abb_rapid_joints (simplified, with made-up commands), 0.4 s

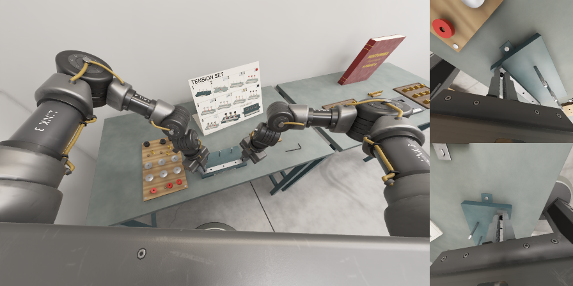R joints 78 29 -99 108 -65 -14 41, 467 -125 43, 5 23 -97, -81 -56 -17, 8. L joints 94 14 -125 113 -42 -4 -120, 402 64 43, -10 -24 -97, 84 -55 5, 8. Torso joints 808. Base. Camera 123 3 644, 59 2 -81, 3 -100 0
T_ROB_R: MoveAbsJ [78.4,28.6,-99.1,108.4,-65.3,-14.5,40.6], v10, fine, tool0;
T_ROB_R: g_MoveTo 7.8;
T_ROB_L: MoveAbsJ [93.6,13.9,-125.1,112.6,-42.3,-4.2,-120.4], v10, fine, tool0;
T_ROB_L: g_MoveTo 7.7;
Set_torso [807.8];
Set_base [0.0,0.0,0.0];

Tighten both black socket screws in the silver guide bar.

T_ROB_R: MoveAbsJ [78.3,28.6,-99.1,108.3,-65.3,-14.5,40.4], v10, fine, tool0;
T_ROB_R: g_MoveTo 0.0;
T_ROB_L: MoveAbsJ [94.7,10.9,-126.6,108.2,-43.1,3.6,-139.9], v50, fine, tool0;
T_ROB_L: g_MoveTo 0.3;
Set_base [0.1,0.0,0.0];
